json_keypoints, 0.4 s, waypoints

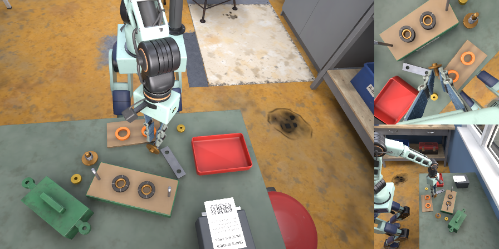R 460 18 69, 8 -6 -100, -57 -82 0, 17. Base. Camera 798 14 660, -53 15 -84, 13 99 9
{"arm": {"points": [450.4, 25.6, 188.1, 470.4, 33.6, 68.6, 449.2, 3.3, 68.8]}, "base": [0.0, 0.0, 0.000]}

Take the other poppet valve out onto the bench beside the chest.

{"arm": {"points": [447.2, 29.4, 181.8, 467.3, 37.5, 62.3, 445.0, 8.0, 62.3]}, "base": [-0.1, 0.0, 0.000]}
